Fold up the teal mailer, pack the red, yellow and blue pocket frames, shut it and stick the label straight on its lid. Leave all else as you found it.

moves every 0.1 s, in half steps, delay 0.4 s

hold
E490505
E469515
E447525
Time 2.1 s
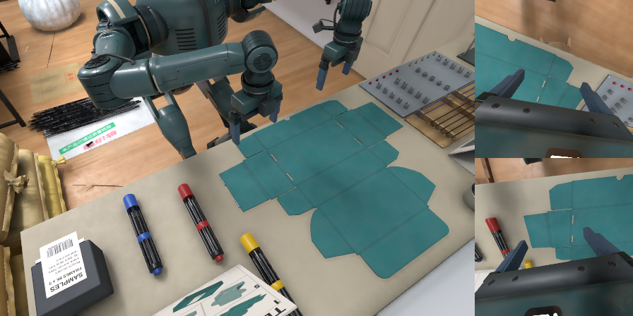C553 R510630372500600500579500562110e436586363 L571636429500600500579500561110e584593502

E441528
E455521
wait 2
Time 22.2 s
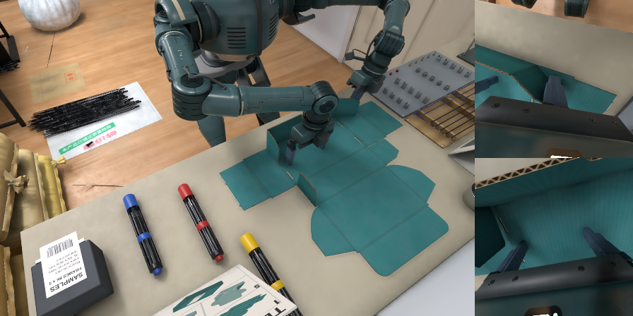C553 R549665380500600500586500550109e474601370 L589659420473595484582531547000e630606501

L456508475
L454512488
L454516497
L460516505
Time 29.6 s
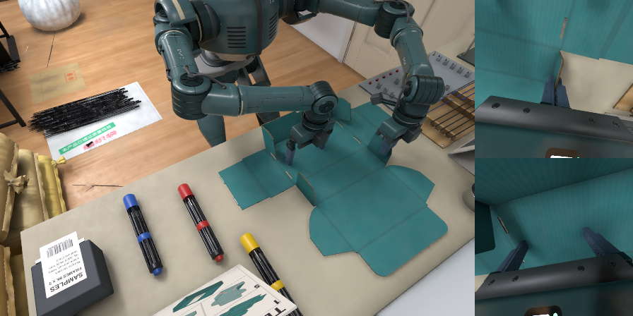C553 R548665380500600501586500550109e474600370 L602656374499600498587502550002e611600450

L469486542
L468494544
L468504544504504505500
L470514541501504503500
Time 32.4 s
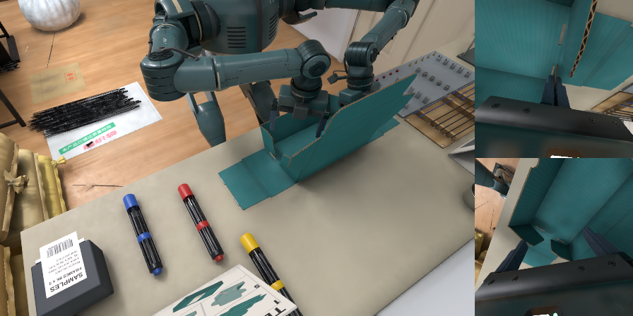C553 R537640380498600501597502475109e463586369 L589655397518593468587500550003e625600474

R485502489502534501500
R485500489501534503500
R485500489501534503500
R485502489502534501500
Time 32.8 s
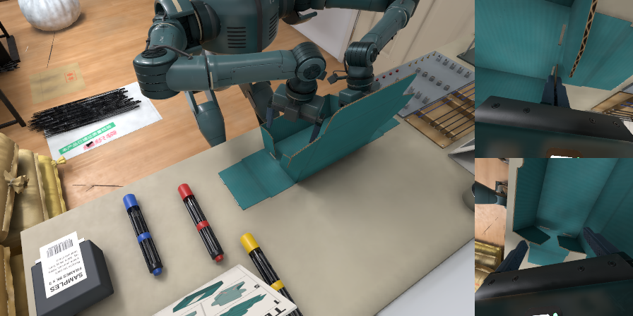C553 R533639378497600502587503451109e460585369 L589655397518593468587500550003e625600474

R487502490502532501500
R486500492501532503500
R488500493501528503500
R494500494502516501500
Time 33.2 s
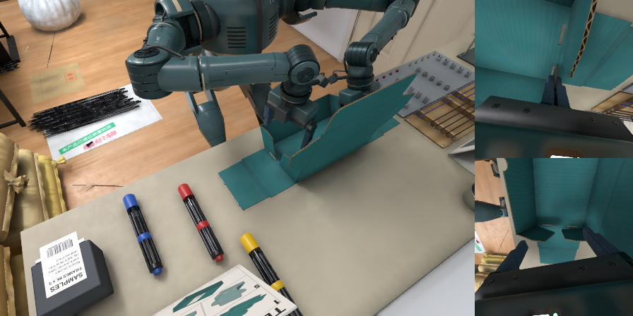C553 R530639376497600504571505429109e456585369 L589656397518593468587500550003e625600474

R499502497500506500500
R501502498
hold
R501502498 L498516499503502502490
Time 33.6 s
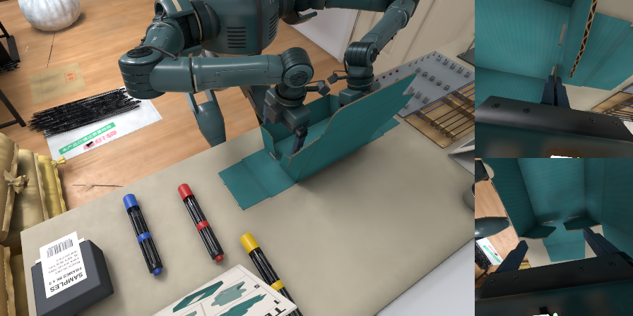C553 R527639374497600505552506415109e453585369 L589656397518593468587500550003e625600474

R502514497500496500500
R503526495502494501500
R502532497
R502532497500500500487e501508498
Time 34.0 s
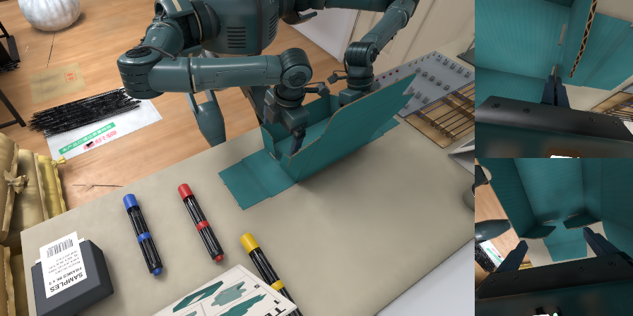C553 R526639374497600505549506413109e453585369 L589656397518593468587500550003e625600474

R503524495e500500500
R505514491500500500476e503504499
R505518491
R505524491498498499479
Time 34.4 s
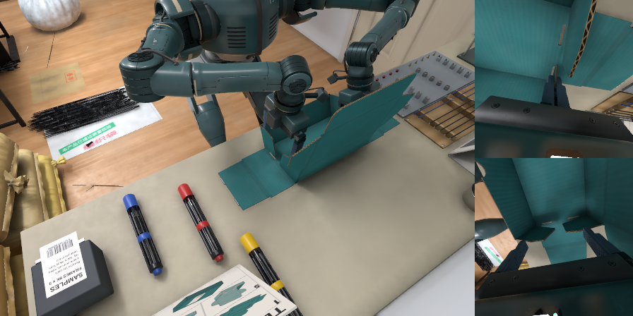C553 R527643374497600506551506415109e453587368 L589656397518593468587500550002e625600474

R505528491495498497500
R503530495497500498484 L498512499505500503512
R499530497 L501506498503500502500
R497530501506498506500 L502490497503500502518
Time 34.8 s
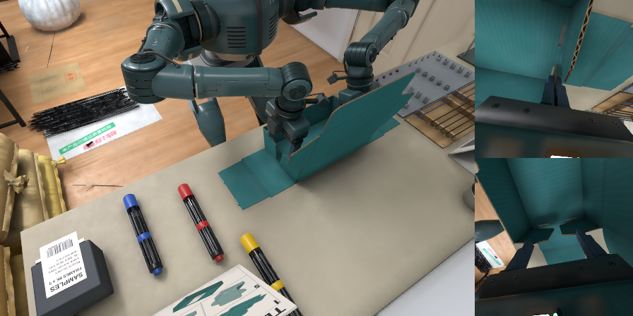C553 R528646372498600505551505414082e454588368 L589656397518593468587500550002e625600474

L504452497512498507500
R498530499507500504500 L510426503523498513513
L532432525525498516500
L555452549522498517515
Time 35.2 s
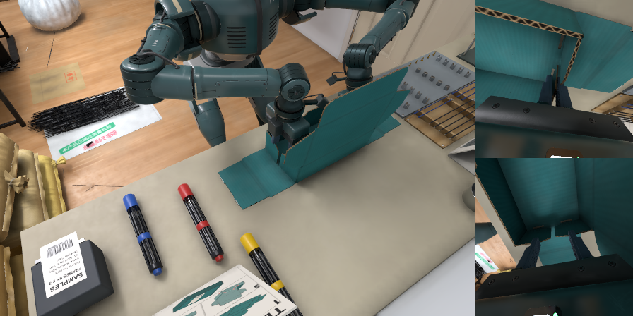C553 R529647370501600500551499414056e453588368 L589657397518593468587500550013e625600474

L569474564520500518500
L575490567516502516511
L576510568514500515500
L569528562512500511500
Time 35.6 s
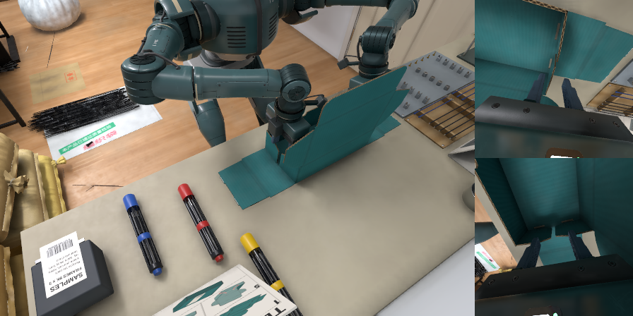C553 R529647370500600501551501414056e453588368 L592644400511597480586501551035e625594475

L550560542508500507500e506518547
L532588520
L522590510
L515574506
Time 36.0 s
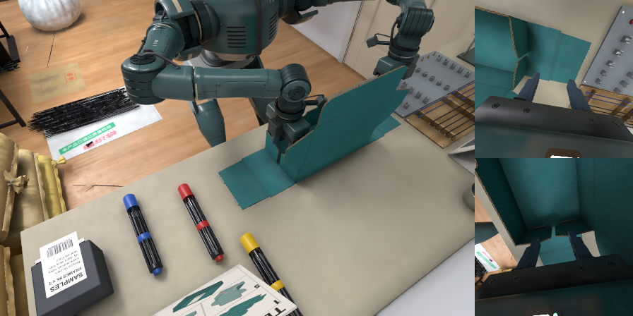C553 R529647370500600501551501414056e453588368 L608640415498600492586506551054e629596491

L508542502
L503514499
L501504498502500501500
hold
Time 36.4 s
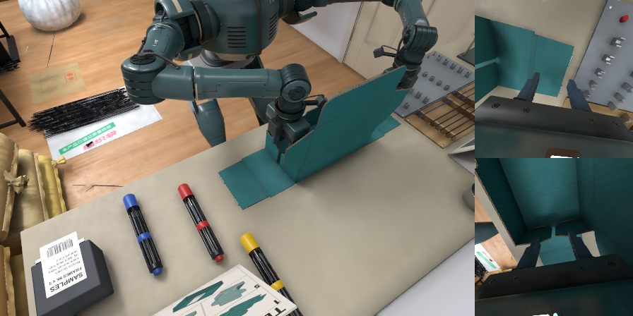C553 R529647370500600501551501414056e453588368 L616656422495600495586507551054e630601498

hold
L499514493500502500500
L498524487
L492520486
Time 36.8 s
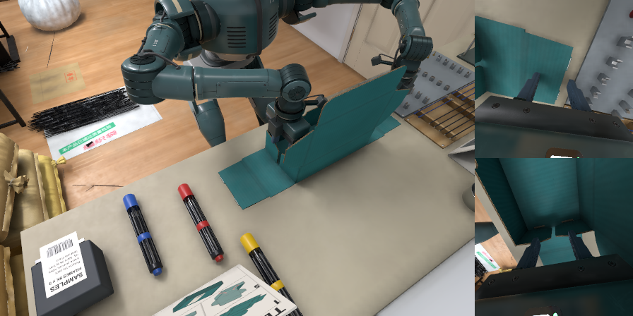C553 R529647370500600501551501414056e453588368 L617661422495600496586507551054e630603499

L483508486
L483508486
hold
L492504493
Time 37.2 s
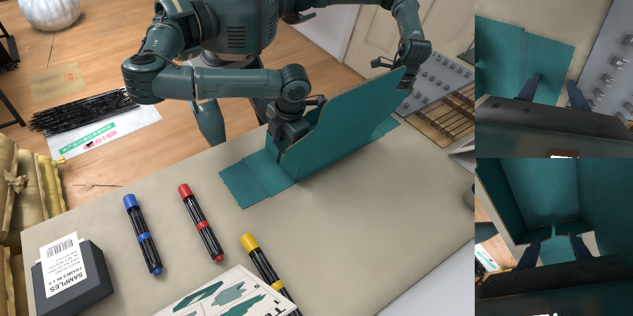C553 R529647370500600501551501414056e453588368 L617664421494600496586507550054e630604498

L492498493
L492486493
L492474491
L488466489
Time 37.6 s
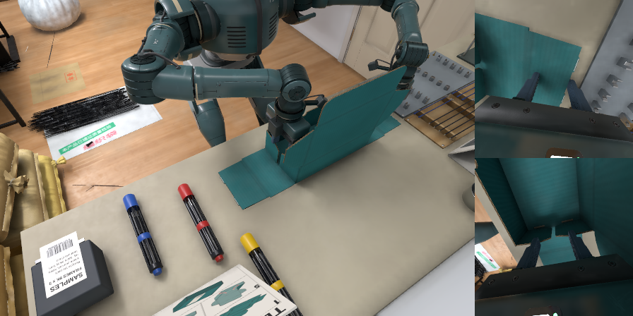C553 R529647370500600501551501414056e453588368 L615664420496600497586505551056e630604496

L485460487
L476456482
L469456478499502502491
L465464476e497478477
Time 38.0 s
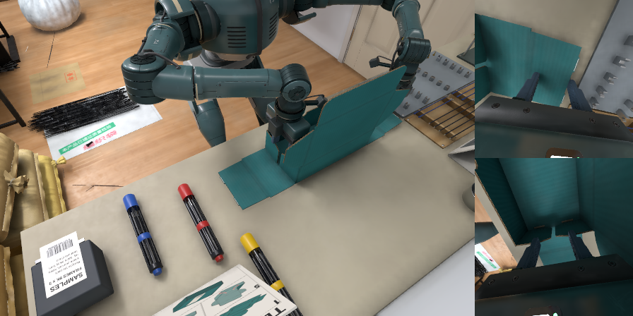C553 R529647370500600501551501414056e453588368 L615660420496600497586505551056e630603496

L469476478498502503481
L496496495496502507500
L529514514494502510483
L557516530494500510500
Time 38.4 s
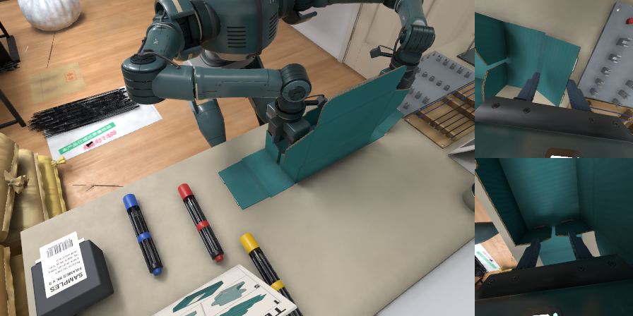C553 R529647370500600501551501414056e453588368 L611650418496600497586505551050e629600493

L567510536493500512487
L564514534494500510500
L553522528495500509500
L531518515
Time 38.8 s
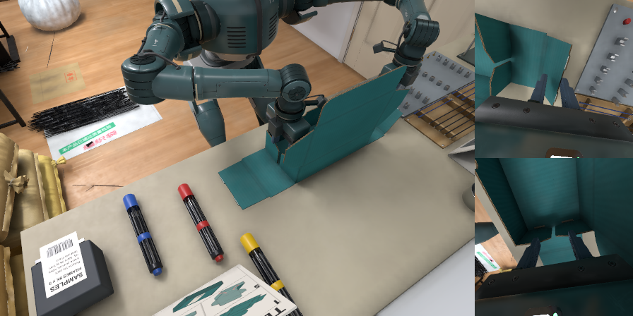C553 R529647370500600501551501414056e453588368 L613649419492600495586509550023e629598494

hold
hold
hold
L497540494506500494500
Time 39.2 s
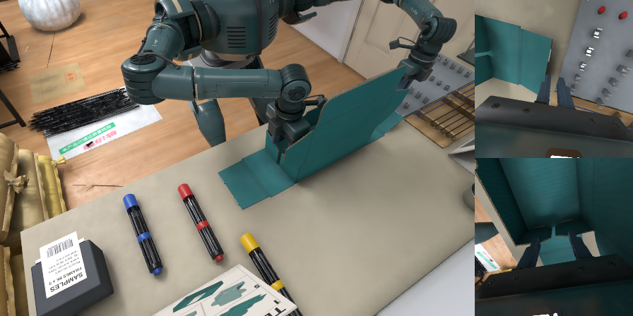C553 R529647370500600501551501414056e453588368 L626652426485598490585518550014e630601506

L490566490508500491504
L473528483499500502500
L459472475491500516510
L446442465488500521500
R498530499 L436438459489502519518e499482481
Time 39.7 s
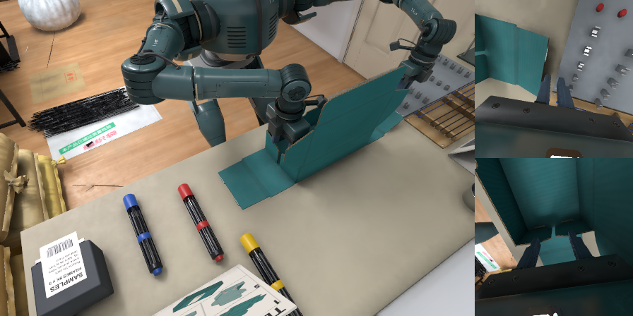C553 R529647370500600501551501414056e453588368 L626655426487599492585515550014e630602506

L445442464491500516500
L451450468491500516520
L450460467491500516500
L444470464493500512519
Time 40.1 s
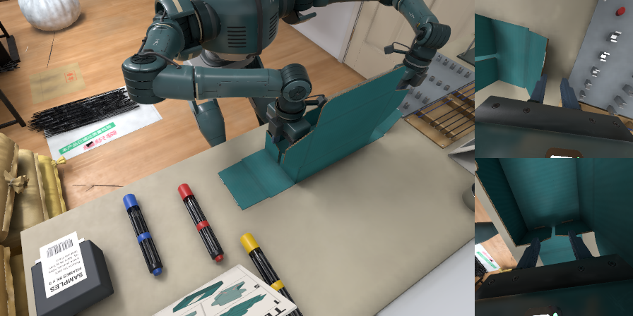C553 R529647370500600501551501414056e454588368 L618653422480597488584523549028e630602504

L439486461494500510500
L438502460495500509513
L439518461496500507500
L443530463499500506486e495506460
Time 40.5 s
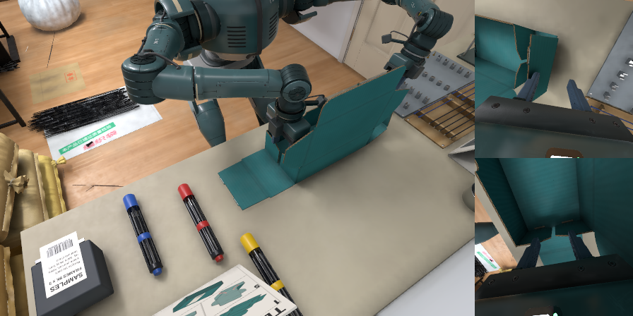C553 R529647370500600501551501414056e453588368 L606641415469593481581536547056e630600500

L451530468503500499500e493498459
L458524472504500493477
L471516479507500488500
L481514485510500483493
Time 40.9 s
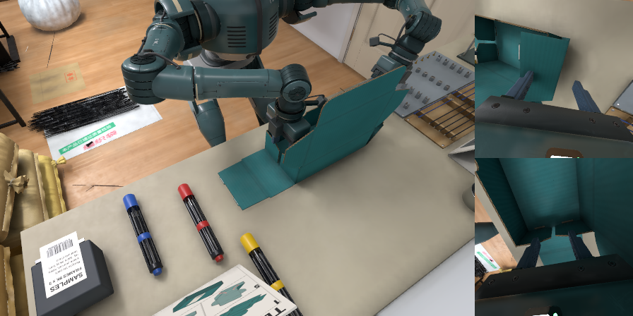C553 R529647370500600501551501414056e453588368 L592640407463590477578543545078e629601492

L490524490506498473500
L499532493502496464492
L506536494498496462500
L510542494496496463485
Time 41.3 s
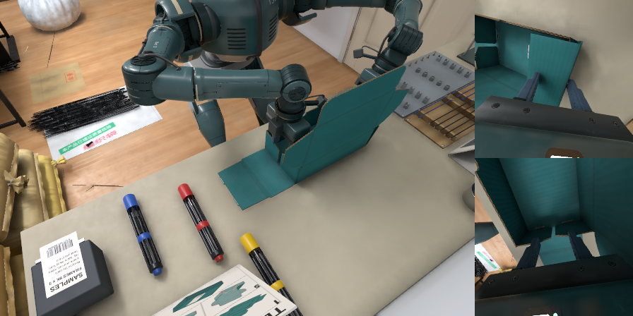C553 R529647370500600501551501414056e453589368 L583645402467592480580539547054e627600483

L515544497490496465500
L514542499485498469490
L514538499483500477490
L518540501485500482490
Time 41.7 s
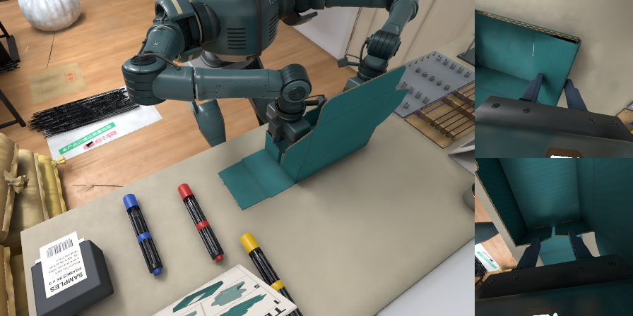C553 R529647370500600501551501414056e453589368 L582650400491598481585518549044e625597475

L517544503493500487500
L516546504502500492494
L514536503
L511534504
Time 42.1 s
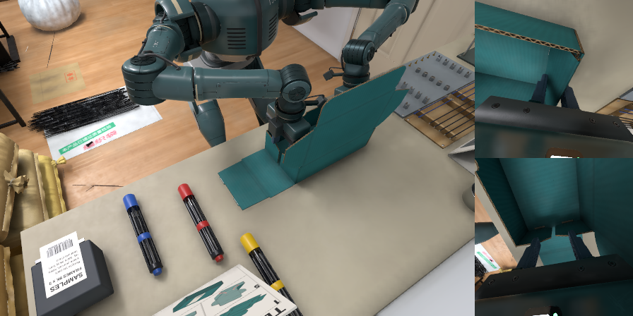C553 R529647370500600501551501414056e454589368 L585656401515595471586502550022e624596474

L511536504504500497500
L511538504504500497496
L511538501503500499505
L509540500
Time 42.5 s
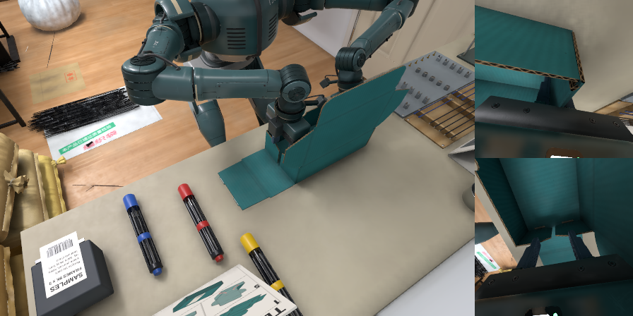C553 R529647370501600501551501414056e454589368 L586661401520592467586499550014e625599474

L509538500
L509540500499502497504
hold
hold
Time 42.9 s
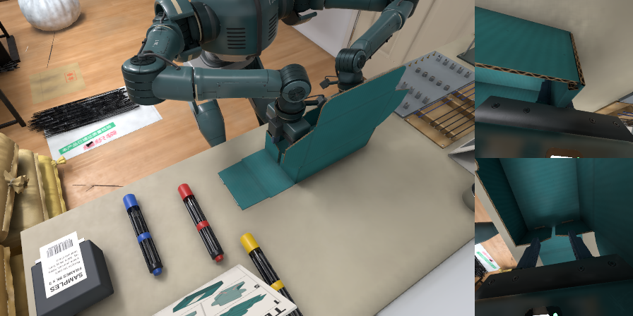C553 R529647370500600501551501414056e454589368 L587662401521593469586498551011e624599473

hold
R499504497501500503500 L509534500
R501482498500498500503 L509530500
R496468503499486497500
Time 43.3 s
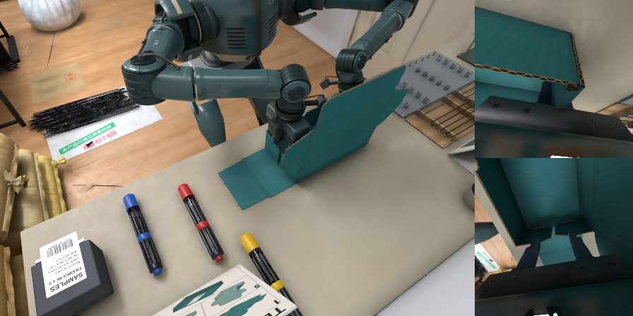C553 R529647370500600501551501414056e454589368 L586662401520593469586498551010e625599473

R489468508500472500500 L509528500
R484478505499468502500
R479484500499466502500
R474490490500464500500
